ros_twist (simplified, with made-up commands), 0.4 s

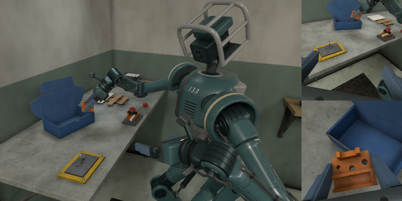R 553 -226 139, 69 3 -72, 5 -100 1, 64. L 319 277 237, 43 -84 -34, -90 -41 -14, 110. Base. Camera 450 765 585, -20 -90 -39, -98 20 4

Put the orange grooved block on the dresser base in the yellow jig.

right_twist: {linear: {x: -0.001, y: 0.032, z: 0.004}, angular: {x: 0.00, y: 0.00, z: -0.07}}
right_gripper: {position: 0.055}
left_twist: {linear: {x: 0.000, y: 0.000, z: 0.000}, angular: {x: 0.00, y: 0.00, z: 0.00}}
left_gripper: {position: 0.110}
cmd_vel: {linear: {x: 0.000, y: 0.000}, angular: {z: 0.000}}
